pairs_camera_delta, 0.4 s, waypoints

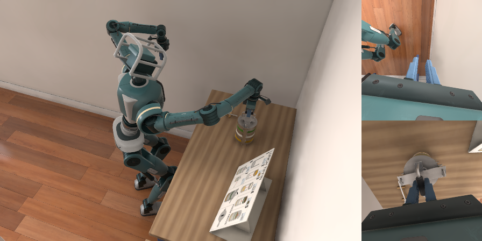R 382 -38 1817, 0 67 74, -26 72 -65, 15. L -125 -437 2239, 1 67 74, 53 -63 57, 20. Base. Camera 1527, -1 -67 -74

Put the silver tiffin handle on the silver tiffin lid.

R: position x=+0 y=+1 z=+1 rotation rx=+0.1 ry=-0.1 rz=+0.1 grip=+19 | L: position x=+0 y=+0 z=+0 | base forward=+0 left=+0 turn_left=+0.0
